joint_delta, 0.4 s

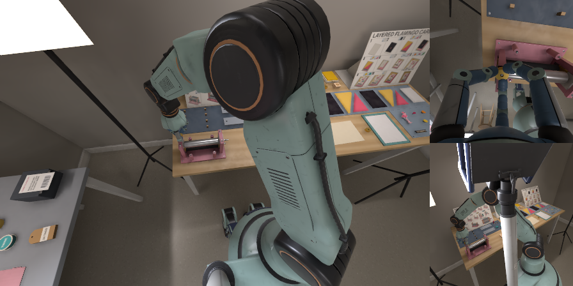R joints -36 29 97 -6 48 154, 403 308 132, -1 1 -100, -40 -92 0, 16, tips 0 -15 143, 16 3 144, -13 11 144. Torso joints 267. Base. Camera 38 202 694, 47 -7 -88, -14 -99 0

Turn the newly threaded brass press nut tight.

R502496503501501513495t501515492i476493484m520485485 B500500500
